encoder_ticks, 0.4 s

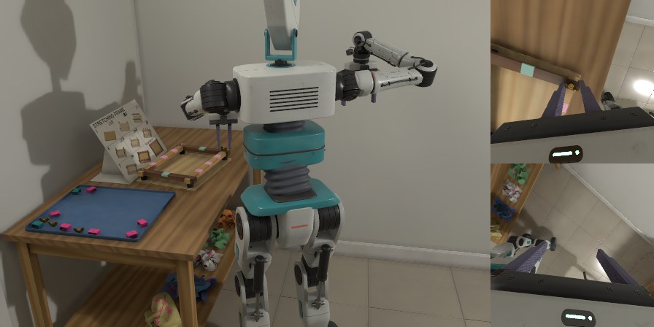R joints 51 93 -28 119 -76 109 -151, 310 -430 1076, 0 0 -100, 0 -100 0, 128. L joints 68 9 -68 51 62 -90 27, 586 104 837, -1 0 -100, -18 -98 0, 37. Torso joints 392. Base. Camera -1529 538 1623, 90 -23 -38, -25 -97 -3
2628,3110,1726,3407,1178,3283,335,128,2819,2154,1278,2631,2751,1023,2360,37,392,0,0,2048

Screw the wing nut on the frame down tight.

2629,3110,1726,3407,1178,3284,336,128,2798,2151,1326,2639,2703,1006,2712,37,392,0,0,2048
